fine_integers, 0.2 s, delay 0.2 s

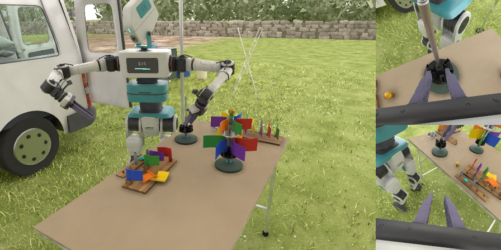R 475 -235 1002, -22 67 -71, 95 31 1, 31. L 300 305 907, -38 -44 -82, -76 65 0, 38. Base. Camera 1844 446 1527, -92 -9 -38, -9 100 -1
47467,-23470,100233,-14269,-19788,-5988,3142,29992,30476,90689,10708,-23268,3416,3762,0,0,0

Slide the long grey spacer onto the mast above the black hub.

47490,-23476,100222,-14269,-19786,-5986,3141,37828,28050,92575,13484,-22054,4212,3762,-15,0,-1
